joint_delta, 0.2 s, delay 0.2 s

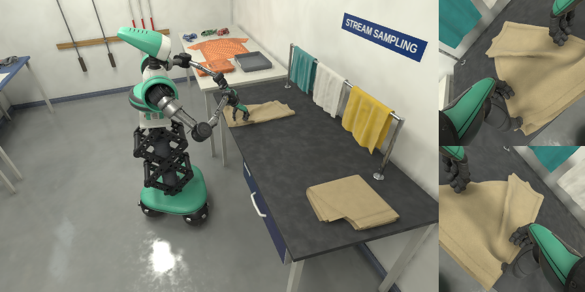R joints 45 29 -47 103 29 -85 40, 517 -89 842, -14 -2 -99, 98 14 -14, 50, tips 15 14 124, 21 79 126, 4 79 125, -12 80 121, -27 82 110. L joints 80 47 -90 105 52 -63 55, 517 119 842, -14 3 -99, -97 20 14, 50, tips 15 -14 125, 21 -79 125, 4 -79 125, -12 -80 121, -27 -82 109. Torso joints 251. Base. Camera 87 -1561 1830, 15 77 -62, 97 -24 -7

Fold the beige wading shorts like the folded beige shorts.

R487500493485487525500499t500500500i500500500m500500500r500500500l499500500 L493493481486484522510500t500501500i500500500m500500500l500500500 T501
